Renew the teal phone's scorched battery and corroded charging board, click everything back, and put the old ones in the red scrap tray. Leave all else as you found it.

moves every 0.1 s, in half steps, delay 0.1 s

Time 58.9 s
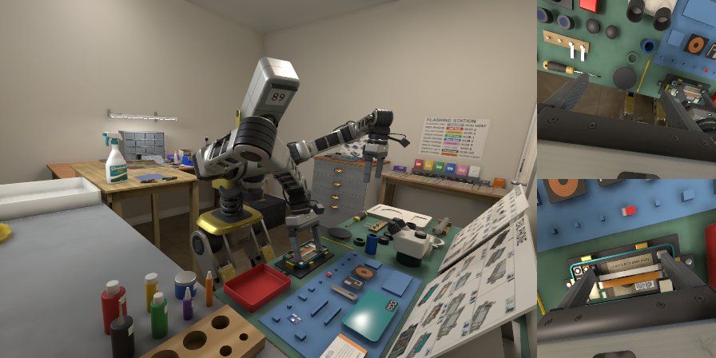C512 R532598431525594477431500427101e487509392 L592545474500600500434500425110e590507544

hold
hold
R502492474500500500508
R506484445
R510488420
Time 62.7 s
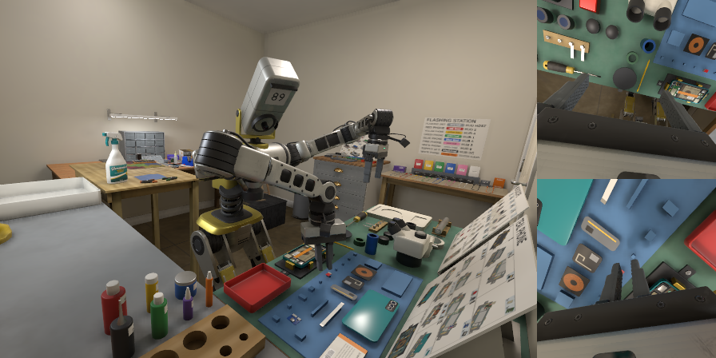C512 R538596412512599497401512504016e471517381 L592545474500600500434500425110e590507544

R499500607530564499500
R497502606529564501500
R498502596530566502500
R500502583529562501500e520502508
R500510565521542499500
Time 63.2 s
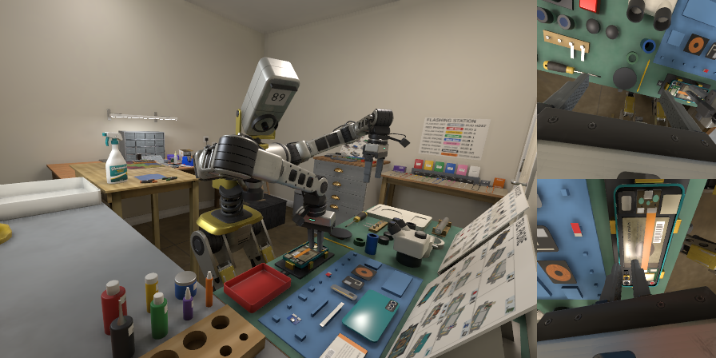C512 R538596438516597516421503561016e479518384 L592545474500600500434500425110e590507544

R500516549509522500500
R498512526504508500500
hold
hold
R500500500
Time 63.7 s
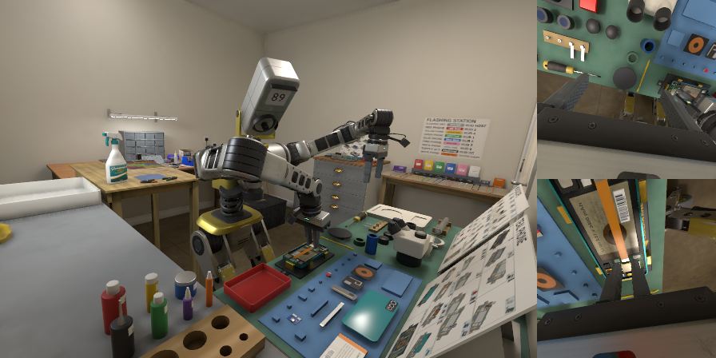C512 R538598445518597519427500569016e482519385 L592545474500600500434500425110e590507544

R500502500
R500510500
R501516498
R500512500
hold
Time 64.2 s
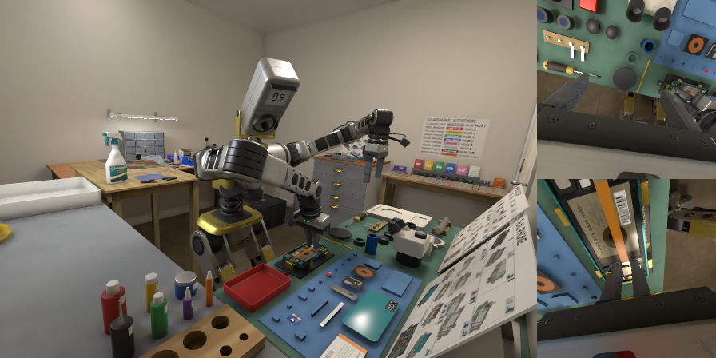C512 R538600445518597519427500569016e482521385 L592545474500600500434500425110e590507544

R500502500
hold
R500502500500500500496
hold
R500502500500500500497
hold
